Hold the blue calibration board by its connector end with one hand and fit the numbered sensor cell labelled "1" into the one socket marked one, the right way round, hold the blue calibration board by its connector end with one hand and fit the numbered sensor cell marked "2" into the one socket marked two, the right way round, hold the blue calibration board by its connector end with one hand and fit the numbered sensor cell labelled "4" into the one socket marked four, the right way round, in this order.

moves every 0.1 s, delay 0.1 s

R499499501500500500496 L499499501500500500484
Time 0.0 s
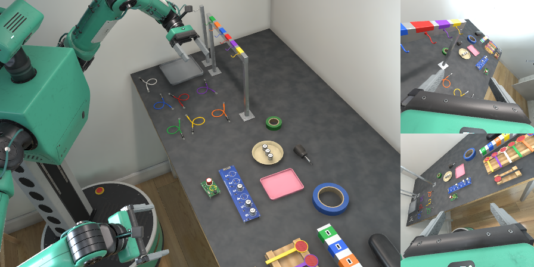C547 R449731381555567550531539413110e336733337 L475728557553552433442465427110e426639526

R501501506 L503494500
R504503512499500499490 L508485498500500499474
R508506519498500498500 L515475496
R510509525497500497492 L521468494500500499484
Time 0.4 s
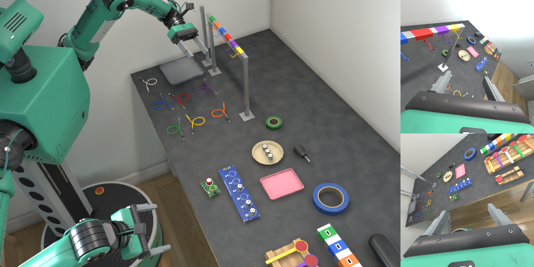C547 R451732384556567550531538413099e337734337 L477724556553552433441465427078e425638525

R512510528497501497500 L528466492
R513510530497501497492 L534466491501499500484
R513511531497500498500 L539470490502498501500e493500488
R513511531497500497492 L543474489502497502484e497501492
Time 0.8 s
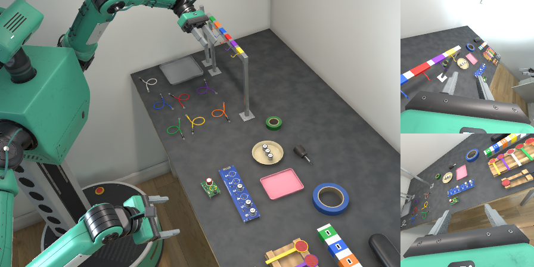C547 R457737395559567546532533411083e345739339 L491710552554553434442467426046e419636519

R513511531497501497500 L546481490503496503500e501503496
R513511531497501497492 L547486490504494504500e507509495
R513511531497500497500 L549492490504493505500e513515493
R513512531497500497492 L550497489504493505500e518519493
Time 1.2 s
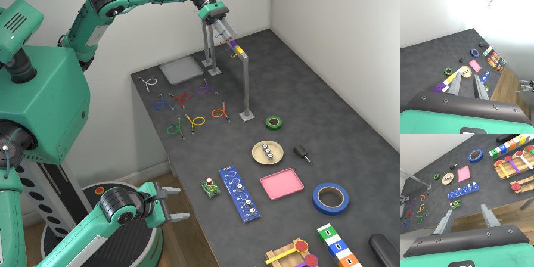C547 R463742408562566543533528410067e355745343 L511702546555559440449467421030e419637516

R513512531497501497500 L551503490505492504500e521522493
R513511530497501497492 L551506491506490504500e522524494
R513511530497500497500 L549509491506489504500
R513511531497500498493 L549512491506488504500
